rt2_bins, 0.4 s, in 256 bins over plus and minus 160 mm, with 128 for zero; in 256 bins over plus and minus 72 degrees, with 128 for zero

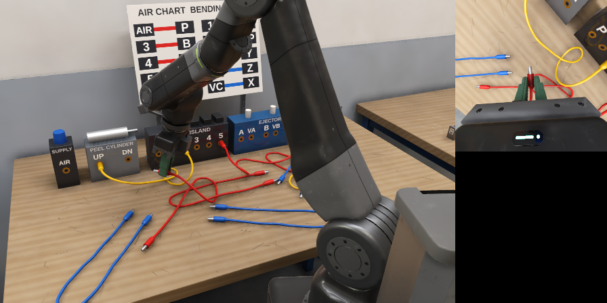R 464 356 104, 8 24 -97, 94 -35 -1, 12. Base. Camera -433 259 642, 88 -6 -48, -6 -100 2

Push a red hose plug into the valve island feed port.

0 204 137 113 128 128 60 254 128 128 128
